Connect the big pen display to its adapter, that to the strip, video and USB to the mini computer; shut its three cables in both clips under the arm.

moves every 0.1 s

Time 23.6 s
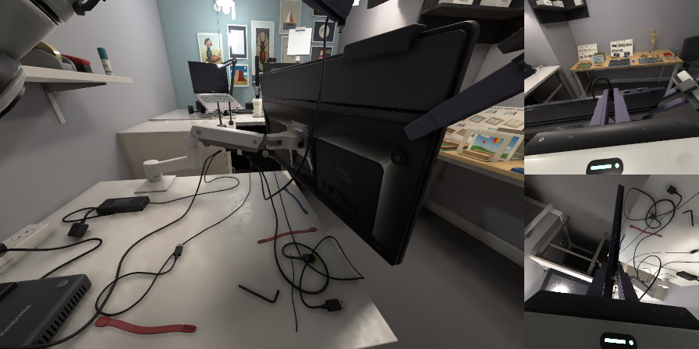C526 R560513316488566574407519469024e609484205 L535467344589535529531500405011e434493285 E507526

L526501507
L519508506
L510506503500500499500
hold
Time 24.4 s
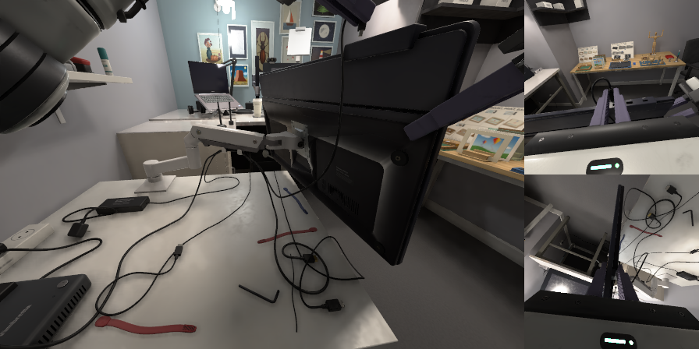C526 R560513316488566574407519469024e609484205 L544469346589534529531500405011e442493286 E507526

hold
hold
hold
hold
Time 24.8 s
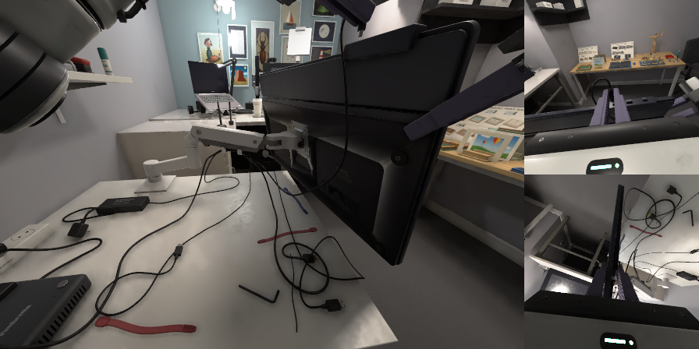C526 R560513316488566574407519469024e609484205 L544469346589534529531500405011e442493286 E507526

hold
L500501499
L500503499
L500504499
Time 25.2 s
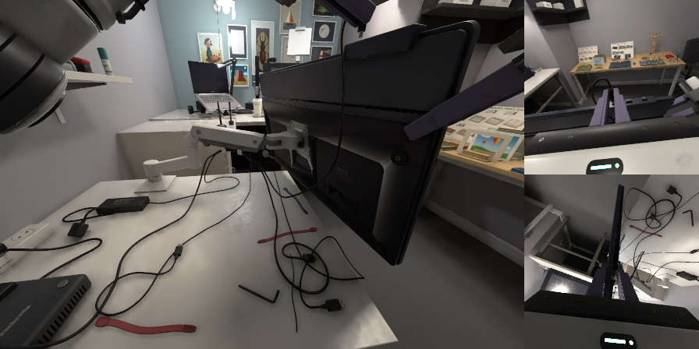C526 R560513316488566574407519469024e609484205 L544469346589534529531500405011e441494286 E507526

L500503499
L500501499
hold
hold
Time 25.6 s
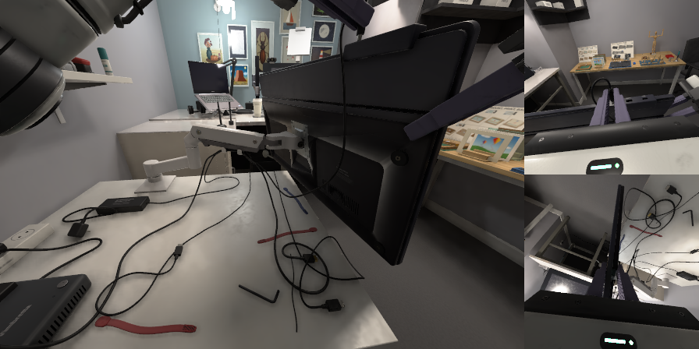C526 R560513316488566574407519469024e610484205 L544470346589534529531500405011e440494286 E507526

hold
hold
hold
L501499498
